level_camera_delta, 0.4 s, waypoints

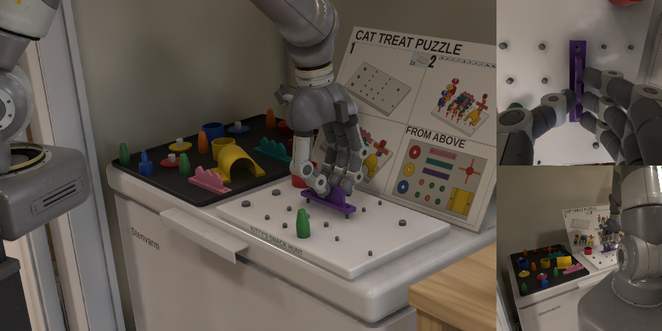R 87 516 1291, 7 100 5, 81 -9 57, 3, tips 0 -15 176, 30 11 178, 0 11 178, -30 12 178. Base. Camera 591, -3 35 94, 100 9 0

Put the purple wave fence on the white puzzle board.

R499501500500500500497t500505498i500498499m500498499r500497499 B500500500
